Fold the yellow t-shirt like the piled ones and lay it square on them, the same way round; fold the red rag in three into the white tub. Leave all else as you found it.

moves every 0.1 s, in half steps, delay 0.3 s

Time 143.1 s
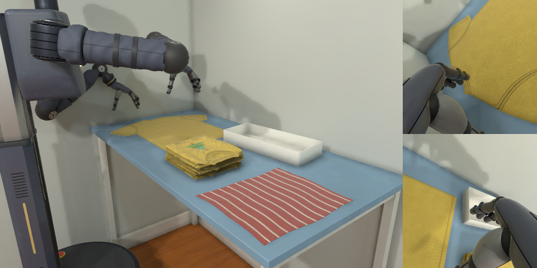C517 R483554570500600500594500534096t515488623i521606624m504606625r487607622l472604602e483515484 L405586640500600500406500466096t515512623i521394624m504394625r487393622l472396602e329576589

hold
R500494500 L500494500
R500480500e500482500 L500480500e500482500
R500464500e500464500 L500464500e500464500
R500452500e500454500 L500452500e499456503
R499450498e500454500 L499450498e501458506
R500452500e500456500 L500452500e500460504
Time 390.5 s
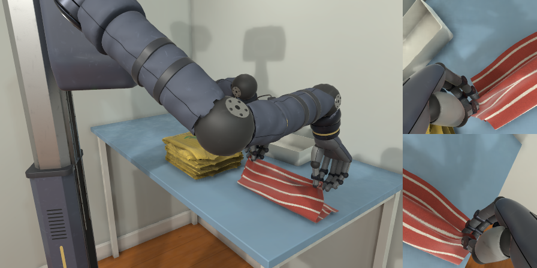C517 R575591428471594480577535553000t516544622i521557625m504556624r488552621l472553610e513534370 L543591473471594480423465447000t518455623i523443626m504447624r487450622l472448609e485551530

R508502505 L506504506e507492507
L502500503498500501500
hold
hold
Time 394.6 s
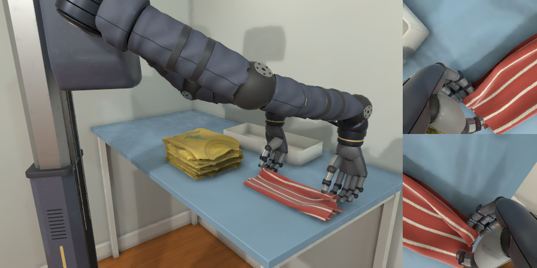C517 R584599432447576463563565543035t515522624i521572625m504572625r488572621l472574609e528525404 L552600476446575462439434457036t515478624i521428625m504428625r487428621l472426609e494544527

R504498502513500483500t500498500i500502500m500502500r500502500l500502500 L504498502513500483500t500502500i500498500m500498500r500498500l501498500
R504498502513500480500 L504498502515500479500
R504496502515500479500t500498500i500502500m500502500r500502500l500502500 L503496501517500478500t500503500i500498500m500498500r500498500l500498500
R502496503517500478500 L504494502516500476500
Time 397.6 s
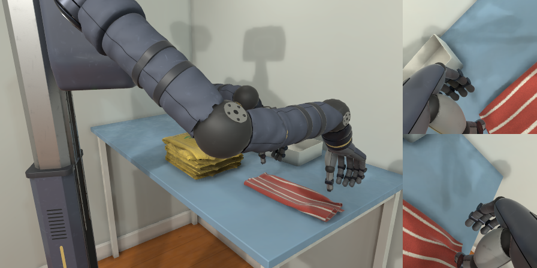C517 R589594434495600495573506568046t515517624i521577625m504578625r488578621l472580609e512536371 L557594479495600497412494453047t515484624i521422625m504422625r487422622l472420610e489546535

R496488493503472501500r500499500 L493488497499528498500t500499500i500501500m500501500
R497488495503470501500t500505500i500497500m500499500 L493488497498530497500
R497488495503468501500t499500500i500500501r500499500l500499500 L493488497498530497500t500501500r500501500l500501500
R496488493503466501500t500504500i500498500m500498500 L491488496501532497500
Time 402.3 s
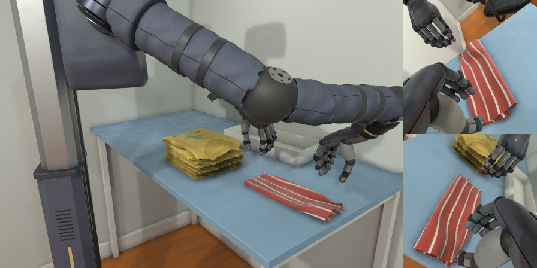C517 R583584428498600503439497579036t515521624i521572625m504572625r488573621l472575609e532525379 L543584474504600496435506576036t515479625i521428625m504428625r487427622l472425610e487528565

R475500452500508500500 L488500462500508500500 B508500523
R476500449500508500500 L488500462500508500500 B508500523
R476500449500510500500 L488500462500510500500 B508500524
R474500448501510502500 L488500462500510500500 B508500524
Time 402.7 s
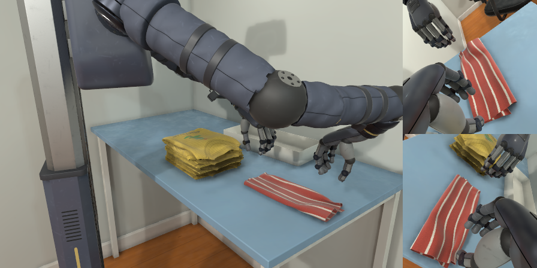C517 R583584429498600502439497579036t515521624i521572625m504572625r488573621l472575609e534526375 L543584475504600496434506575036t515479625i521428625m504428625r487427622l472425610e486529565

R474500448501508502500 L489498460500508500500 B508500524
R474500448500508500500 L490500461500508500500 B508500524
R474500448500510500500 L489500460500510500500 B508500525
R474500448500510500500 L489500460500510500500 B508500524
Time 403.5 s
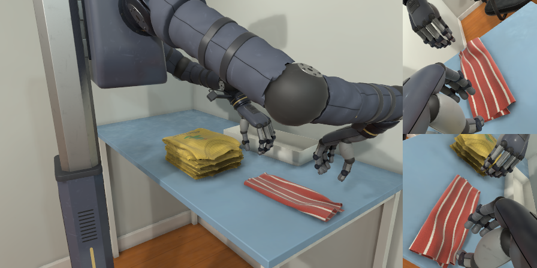C517 R583584429498600503438497579036t515521624i521572625m504572625r488573621l472575609e539522368 L542584475504600496434506575036t515479625i521428625m504428625r487427622l472425610e484532564

R479500452500508500500 L492500465500508500500 B507500520
R479500454500508500500 L492500465500508500500 B506500519
R480498456500508500500 L492500468500508500500 B506500518
R481500458500508500500 L493500469500508500500e517496485 B506500516
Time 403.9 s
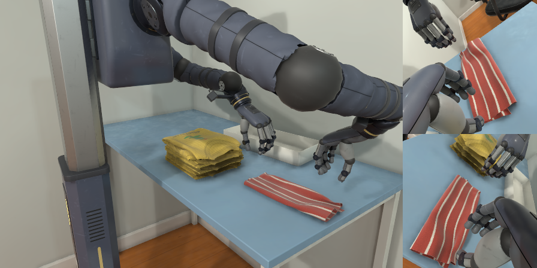C517 R583584429498600503438496579036t515521624i521572625m504572625r488573621l472575609e543515365 L543584475505600496434506575036t515479625i521428625m504428625r487427622l472425610e483533564

R483500461500506500500 L494500471498508501500 B505500515
R483500466500506500500 L496500474498506501500 B504500513
R485500469500506500500 L495500477500506500500 B504500512
R486498471500506500500 L496498479502506499500 B504500510
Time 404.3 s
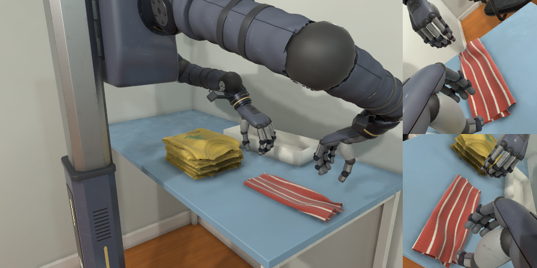C517 R583584428499600503439497579036t515521624i521572625m504572625r488573621l472575609e546507364 L543584474505600496435506575036t515479625i521428625m504428625r487427622l472425610e483533563

R490500476 L497498483500504500500 B503500508
R492500479499504503500 L498500485500504500500 B502500506
R491500482 L499500487 B501500504
R493500485500502500500 L499500491500502500500 B501500502
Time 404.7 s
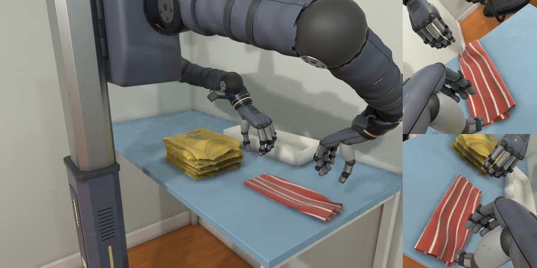C517 R583584427499600503440497580036t515521624i521572625m504572625r488573621l472575609e549499364 L543584473504600496435506576036t515479625i521428625m504428625r487427622l472425610e483533562

R495500489 L499500494
R499500494500502500500 L499498494500502500500
R498500497500502500500 L500498496
hold
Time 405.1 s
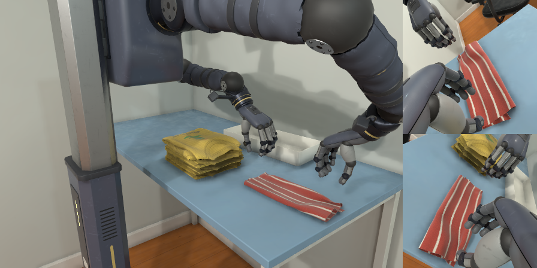C517 R582584425498600503440497580036t515521624i521572625m504572625r488573621l472575609e550495365 L543584472504600496436506577036t515479625i521428625m504428625r487427622l472425610e484533561

R499498498
L500500500
hold
hold
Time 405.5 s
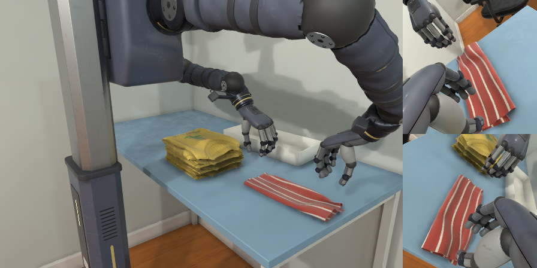C517 R582584424498600503441497581036t515521624i521572625m504572625r488573621l472575609e550493365 L543584471504600496437506577036t515479625i521428625m504428625r487427622l472425610e484533561

R500506500 L500504500t500501500i500498500m500499500r500499500l501499500
R500512500 L501512502t500503500i500497500m500497500r500498500l501497500
R500520500500498500500 L501522502
R501530502 L503530501t500503500i500497500m500497500r500497500l500497500
R499540503501496502500 L503538501t500502500
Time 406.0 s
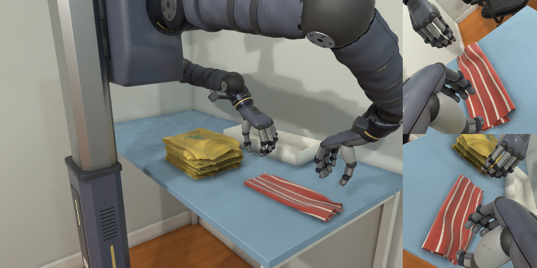C517 R582584424498600503441497581036t515521624i521572625m504572625r488573621l472575609e550494364 L543584471504600496437506577036t515479625i521428625m504428625r487427622l472425610e484533560

R498544501 L504544502t500503500i500497500m500497500r500497500l500498500
R500546500503496501500 L504546502m500498500
R500544500 L501546502t500503500i500497500m500497500r500497500l500497500
R500540500500498500500 L500542500501502502500
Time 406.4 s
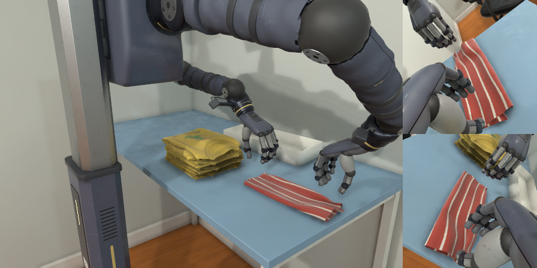C517 R582591424497600503440496580036t515521624i521572625m504572625r488573621l472575609e550500366 L544591471504600496437506577043t515482625i521424625m504424625r487424622l473421610e483536559

R500534500500498500500 L500534500i500499500
R500526500 L500524500
R500516500500498500500 L500516500
R500510500 L498510501
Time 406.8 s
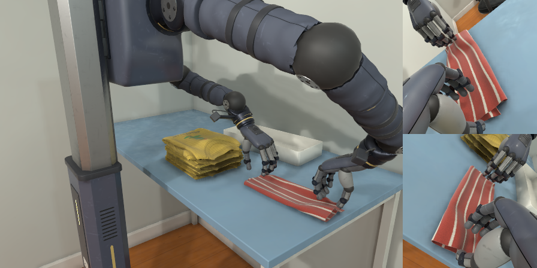C517 R582600424496600504438495578036t515521624i521572625m504572625r488573621l472575609e549509368 L544600472503600496437505578049t515485625i521421625m504421625r487421622l473418610e482539556

R500508500 L498508501
R500506500 L501506502
R500504500 L500506500
R501506502 L500506500
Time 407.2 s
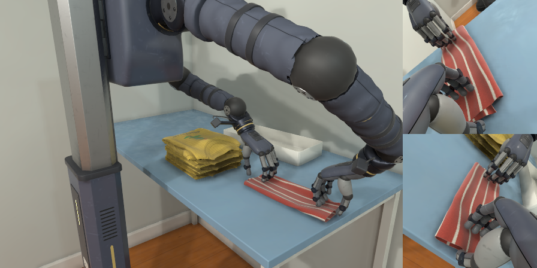C517 R582605424496600504437494578036t515521624i521572625m504572625r488573621l472575609e549513370 L544605472503600496437505578050t515485625i521421625m504420625r487420622l473418610e482540555

R499506503 L500504500
hold
hold
hold
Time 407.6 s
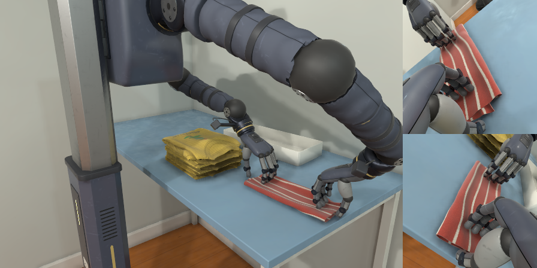C517 R582606424496600504437494578036t515521624i521572625m504572625r488573621l472575609e549514371 L544606472503600496437505578050t515485625i521421625m504420625r487420622l473418610e481541555

R499500498 L500502500
R499502498 L500504500
R500504500 L498506501
R501506502 L498506501
R500508500
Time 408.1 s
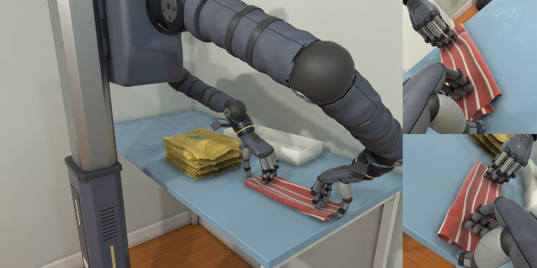C517 R582606424496600504437494578036t515521624i521572625m504572625r488573621l472575609e549515371 L544606472503600496437505578050t515486624i521421625m504420625r487420622l473418610e481541555

L500504500501500502500
R500506500 Lt501497500i500501500m500501500r500506500l500506500
L502504499t501493500i500504500m500502500
L503504498t502486498i500507499m500504499
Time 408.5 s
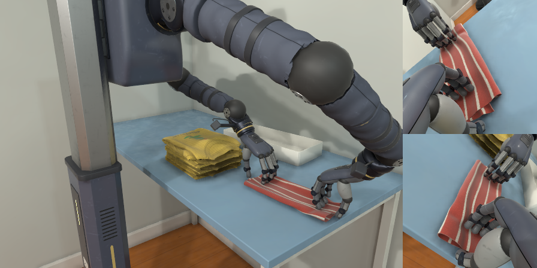C517 R582607424497600504437495578036t515522624i521572625m504572625r488573621l472575609e549515371 L544606472503600497437505578050t514485624i521421625m504420625r487420622l473418610e481541554

R498506501500500500500t499499501 L503504498t502479496i500510499m500506499r500502500l500502500
L503504498t502482496i500509499m500506499r500503500l500503500
Ri500500501 L503502498t500494499i500505500m500505500r500505500l500505500
R499506498t498499500 L503502498i500504500m500504500r500506500l500506500
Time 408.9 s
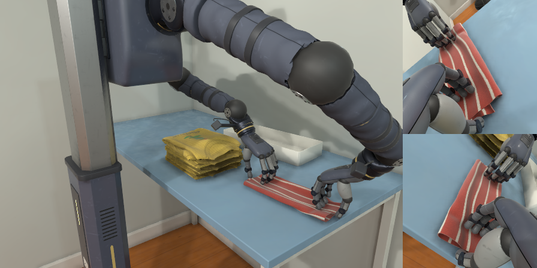C517 R582607424497600504437495578036t516522624i521572625m504572625r488573621l472575609e549515371 L544607471502600497437504578037t515477624i521426625m504423625r487426622l472424610e482540554

L502504496t499504502i500502500r500505500l500505500
R500506500t499501500i500498499m500499500r500498500l500498500 L502504496t499504502r500504500l500504500
R498504501 L503504498t499504501m500501500r500503500
R497504502t500502500i500496499r500493500l500493500 L503504498t500503501l500502500
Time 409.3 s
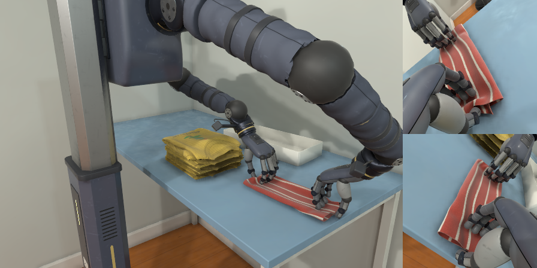C517 R582606424497600503437496578036t515522625i521572626m504572625r488573621l472575609e549515371 L545607471503600497437504578021t516466622i521432625m504430624r487432622l472430610e482541553

R496506505t500508499i500495500m500499500 L503504498t500503501m500501501
Rt501515497i500492499m500497499 L503504498t500499500i500501500m500501500r500501500
R496504505t502524493i500488497m500495498r500498500 L503504498t500494499i500503500m500502500
R498504504t502520494i500489497m500494499r500497500l501497500 L503506498t501488497i500506499m500504499r500501500l500501500
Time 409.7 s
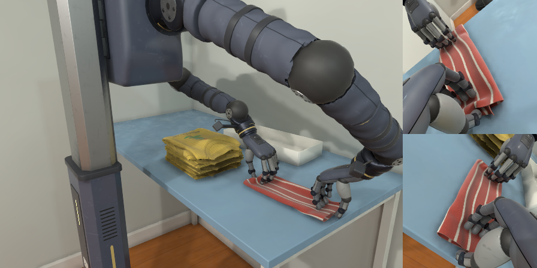C517 R582606424497600503437496578034t515521625i521570625m504571625r488569622l472570609e549515371 L546607470503600497437504578022t516469623i521433624m504431624r487435622l472433610e483541552

R499504503503500501500t501513496i499491498m500495500r500497500 L503504498499500498500t501488497i500506499r500501500l500502500
R498502504504500502500i499494499m500495500r500496500l500496500 L502504499496500498500t501489496i500507498m500504499r500502500l500503500
R497502502502500503500t500503499r500496500l500496500 L502504499496500498500t500494498i500506499m500503500r500503500
R497504502502500503500t500503500m500497500r500496500l500496500 L502504499496500498500t500496499m500503500l500502500
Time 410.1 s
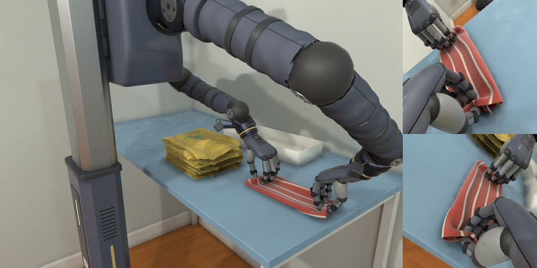C517 R581607425497600504437495578004t517543619i521559623m504566624r488564621l472566609e549515371 L546607469503600496437504578012t516463622i521437624m504435624r487436622l472434610e483541552

R499504503505500504500t500502500i500496499 L502504499498500497500r500502500l500502500
R499506503505500504500t501503499i500495499m500498500r500498500l500498500 L500506500497500495500t501493498i499506498m500503499r500502500l500502500
R498506501505500504500t501503499r500498500l500498500 L502504499495500496500t501494499i499505499m500503500r500502500l500502500
R497506502505500504500t501506499i500494499m500498500 L503504501496500498500t501492497i500507498m500504499r500502500l500502500
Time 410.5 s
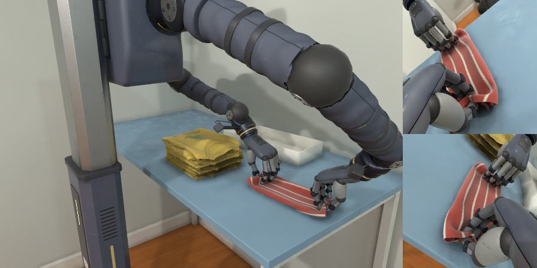C517 R581607426494600507437491577002t516543620i520558623m504561624r488560622l473561609e549516371 L547607468505600493437508578002t516456620i521441623m504438624r487439622l472437610e482541552

Rr500498500 L503504501496500498500t501492497r500502500
R498506501502500503500t502514494i500490496m500496499l500499500 L502506499496500498500t502487495i500511497m500505499r500502500l501502500
Rt502514494i500488496m500495499r500498500l500498500
R498506501t502518492i499486495 L500504500t502484492i499512495m500506498r500502500l500502500
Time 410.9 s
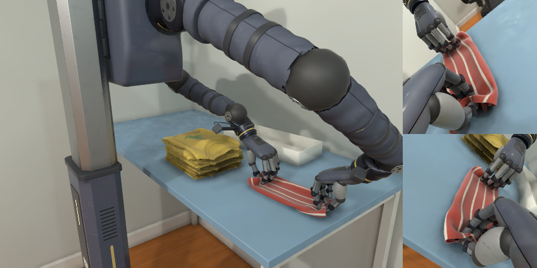C517 R580607426492599510438487577001t516542621i520557624m504560624r488557622l472559609e548518372 L547607468508599490438512577000t516455620i521441624m504440624r487441622l472439610e481542552

R498506501501500502500t502519491m501495498r500498500l500498500 L500504500500500500500t502482492i499514495m500507498r500502500l500502500
Rt502520491i499485494m501495498r500498500l500498500 Lt502482491r500502500
Rt503520490i500484494r500498500l500498500
Rm500495498 Lt502481491i499516494m501507497r500502500l500502500
